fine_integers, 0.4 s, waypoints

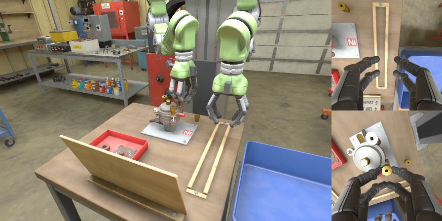R 383 53 956, 0 0 -100, -93 37 0, 16, tips 19 -16 146, 18 16 146, -18 5 142, -18 -6 142. L 450 222 946, 0 -1 -100, 0 100 -1, 31, tips 19 24 146, 18 -24 146, -18 -24 147, -18 24 146. Base. Camera 973 296 1251, -77 -42 -47, -45 89 -5
38269,5320,95628,17685,-25956,65,1562,1872,-1553,14625,1842,1610,14636,-1842,508,14186,-1842,-611,14237,45026,22153,94594,-43,31393,-98,3133,1873,2359,14625,1842,-2374,14637,-1842,-2355,14666,-1842,2355,14625,0,0,0

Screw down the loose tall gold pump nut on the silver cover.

39277,4294,95655,5902,-30842,79,95,1870,-2,14025,1892,-641,13635,-1842,-445,13788,-1842,337,13840,45018,22136,94590,-45,31397,-91,3133,1918,2342,14626,1842,-2337,14635,-1842,-2384,14674,-1842,2338,14633,-5,11,1
